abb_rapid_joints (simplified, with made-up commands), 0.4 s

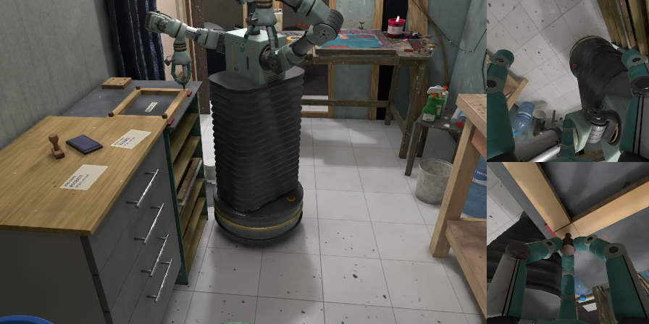R joints 113 31 -91 121 -103 109 -20, 376 -103 987, 0 0 -100, -27 -96 1, 15, tips 0 -16 145, 14 8 145, -12 7 145. L joints 170 59 -122 104 -117 164 -75, 274 360 1210, 0 0 -100, 68 -74 0, 142, tips 0 82 147, 71 -41 147, -71 -41 147. Torso joints 266. Base. Camera 1270 1497 1599, -53 -68 -51, -78 62 -2
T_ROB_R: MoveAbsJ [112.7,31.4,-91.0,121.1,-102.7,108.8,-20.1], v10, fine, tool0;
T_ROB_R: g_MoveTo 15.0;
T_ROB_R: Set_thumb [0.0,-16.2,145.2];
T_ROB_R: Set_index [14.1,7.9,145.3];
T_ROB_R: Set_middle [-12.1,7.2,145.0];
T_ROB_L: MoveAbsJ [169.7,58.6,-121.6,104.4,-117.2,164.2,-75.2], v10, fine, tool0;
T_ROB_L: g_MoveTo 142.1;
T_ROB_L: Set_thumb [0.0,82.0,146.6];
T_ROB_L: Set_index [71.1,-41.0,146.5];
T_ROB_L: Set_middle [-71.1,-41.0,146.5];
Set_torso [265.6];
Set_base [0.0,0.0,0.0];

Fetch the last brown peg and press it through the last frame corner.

T_ROB_R: MoveAbsJ [111.5,31.5,-91.4,121.8,-103.4,107.9,-18.8], v30, fine, tool0;
T_ROB_R: g_MoveTo 0.6;
T_ROB_R: Set_thumb [0.0,3.7,133.7];
T_ROB_R: Set_index [-10.4,-6.7,127.7];
T_ROB_R: Set_middle [10.8,-6.8,129.0];
